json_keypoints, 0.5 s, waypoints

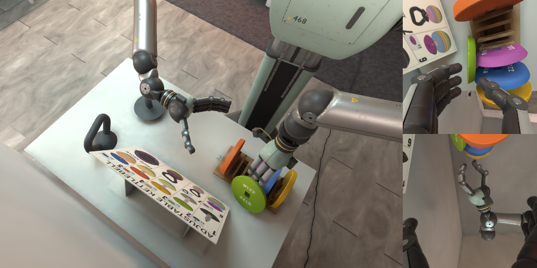R 437 -165 270, 20 98 -2, -98 20 0, 126, tips 0 -93 133, 23 91 135, 0 91 135, -23 91 135. L 473 32 192, 30 -3 -95, -83 48 -27, 27, tips 0 23 145, 23 -22 146, 0 -21 146, -23 -21 147. Base. Camera 761 -92 899, -42 -13 -90, -41 91 6
{"right": {"points": [413.7, -282.8, 272.2, 508.9, -179.5, 270.6, 365.7, -150.8, 270.0], "thumb": [0.0, -92.8, 133.3], "index": [23.0, 91.4, 135.0], "middle": [0.0, 91.4, 135.0], "ring": [-23.0, 91.4, 135.0]}, "left": {"points": [437.0, 35.5, 306.1, 453.3, 43.2, 185.1, 492.1, 20.5, 198.0], "thumb": [0.0, 23.1, 144.9], "index": [23.0, -21.5, 146.4], "middle": [0.0, -21.3, 146.3], "ring": [-23.0, -21.2, 146.6]}, "base": [0.0, 0.0, 0.000]}

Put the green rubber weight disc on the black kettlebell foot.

{"right": {"points": [413.7, -282.7, 272.1, 508.9, -179.4, 270.3, 365.7, -150.7, 269.7], "thumb": [0.0, -92.5, 133.7], "index": [23.0, 91.1, 135.0], "middle": [0.0, 91.1, 135.0], "ring": [-23.0, 91.1, 135.0]}, "left": {"points": [437.5, 35.8, 301.5, 453.1, 44.8, 180.5, 494.6, 27.0, 193.7], "thumb": [0.0, 23.3, 144.8], "index": [23.0, -20.9, 146.4], "middle": [0.0, -20.6, 146.4], "ring": [-23.0, -20.9, 146.3]}, "base": [-0.1, 0.2, 0.000]}
